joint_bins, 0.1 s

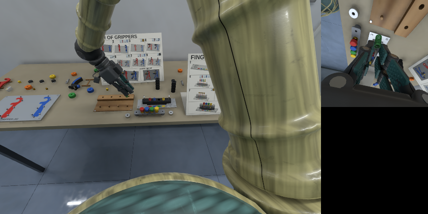R joints 148 -10 27 101 -29 -70 150, 651 -14 119, -11 -47 -88, 97 -25 1, 13. Torso joints 421. Base. Head -17 46. Camera 127 -23 511, 67 -21 -72, -29 -96 0

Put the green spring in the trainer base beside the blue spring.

132 135 125 136 126 135 125 21 128 128 128 128 128 128
